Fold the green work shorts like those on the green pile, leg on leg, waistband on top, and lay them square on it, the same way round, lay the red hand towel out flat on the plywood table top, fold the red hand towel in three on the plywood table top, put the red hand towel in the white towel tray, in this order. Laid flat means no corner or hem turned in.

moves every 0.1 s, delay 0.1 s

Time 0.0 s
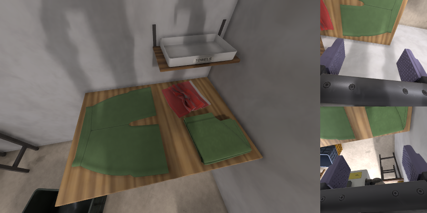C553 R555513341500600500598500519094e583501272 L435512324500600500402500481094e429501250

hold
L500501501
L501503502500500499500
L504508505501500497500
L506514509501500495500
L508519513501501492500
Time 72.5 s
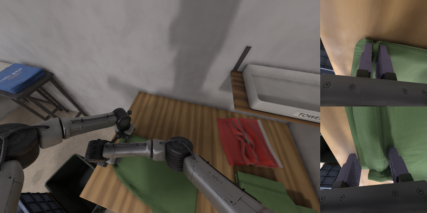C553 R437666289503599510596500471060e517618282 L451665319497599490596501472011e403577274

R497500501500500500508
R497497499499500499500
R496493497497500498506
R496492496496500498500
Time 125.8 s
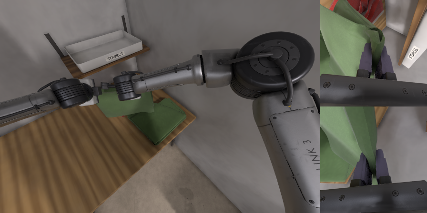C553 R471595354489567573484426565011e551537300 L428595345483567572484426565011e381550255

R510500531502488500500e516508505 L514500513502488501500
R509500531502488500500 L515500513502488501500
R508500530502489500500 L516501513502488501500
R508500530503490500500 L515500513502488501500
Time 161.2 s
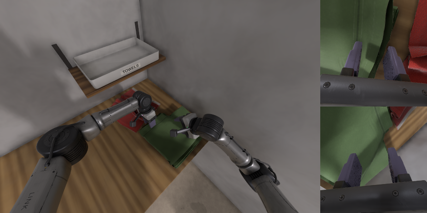C553 R523627319458577548463437568048e601640266 L485653334515598483432522570040e425592281

L496503505507500506500
L495503505506500506500
L495503505504500504500
L496502505
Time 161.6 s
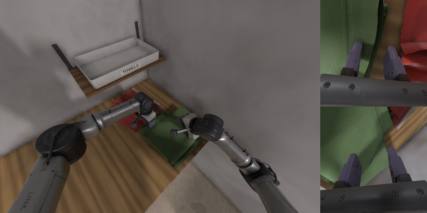C553 R523627319458577548463437568048e601640266 L483654336507599492431511571040e425590281

L497498502501499501500
L499493499503499502500
L499487498504499503500
L499484497503498503500
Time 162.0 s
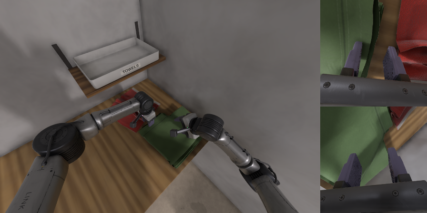C553 R523627319458577548463437568048e601640266 L482650336504600496429505571040e424588281

L498483497503498503500
L497485496503498503500
L493487494502494502500e490487499
L489490491500489501500
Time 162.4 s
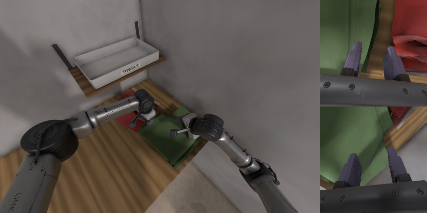C553 R523627319458577548463437568048e601640266 L480645334500600500426500567040e420583281

L484491487500487500500
L479492483500487500500
L474492479500487500500
L470493476499487500500
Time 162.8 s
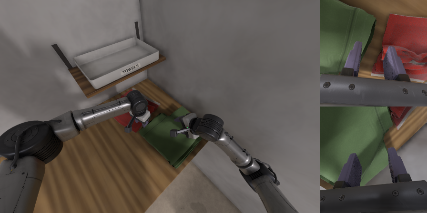C553 R523628319458577548463437568048e601640266 L471641327500600500414500551040e408580277

L466494473499487500500
L466496474500488500500e462493478
L478498483500492500500
hold
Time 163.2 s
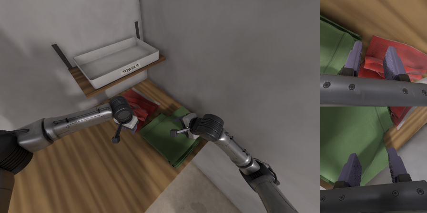C553 R523627319458577548463437568048e601640266 L458639317500600500407500536040e394578269

hold
hold
hold
hold
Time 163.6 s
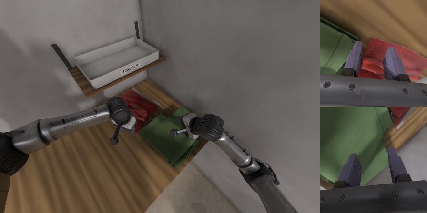C553 R523627319458577548463437568048e601640266 L459639317500600500406500535040e394578269

hold
L500500500
hold
hold
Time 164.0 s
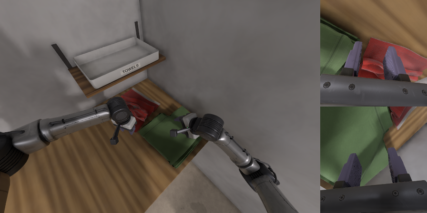C553 R523627319458577548463437568048e601640266 L458639317500600500406500535040e394578269

hold
hold
L500500500 B500500505
B500500519
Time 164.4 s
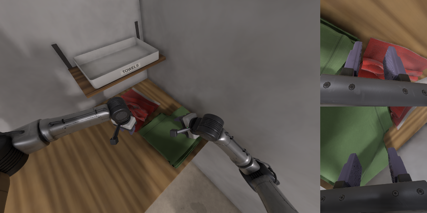C553 R523627319458577548463437568048e600640266 L459639317500600500407500535040e394578269

B500500537
B500500551
B500500555
B500500550
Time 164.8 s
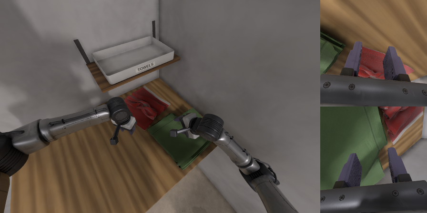C553 R523627319458577548463437568048e601640266 L458639317500600500406500535040e394578269

B500500537
B500500518
hold
hold
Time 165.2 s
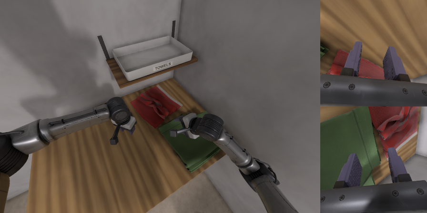C553 R523627319458577548463437568048e601640266 L458639317500600500407500536040e394578269

hold
hold
hold
hold
